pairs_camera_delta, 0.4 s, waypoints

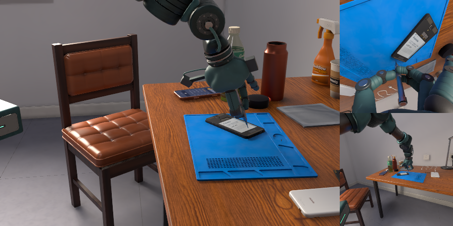R 171 -5 899, 40 77 50, 17 -60 79, 0, tips 0 -10 127, 35 104 128, 12 6 130, -12 6 130, -35 90 140. Camera 404, -1 -93 -37

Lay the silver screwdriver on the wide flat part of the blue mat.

position x=-25 y=+4 z=-9 rotation rx=-9.5 ry=-31.9 rz=-19.5 grip=+1 thumb thumb_x=+0 thumb_y=+3 thumb_z=-2 index index_x=+0 index_y=+0 index_z=+0 middle middle_x=+0 middle_y=-3 middle_z=-1 ring ring_x=+0 ring_y=-3 ring_z=-2 little little_x=+0 little_y=+2 little_z=-1
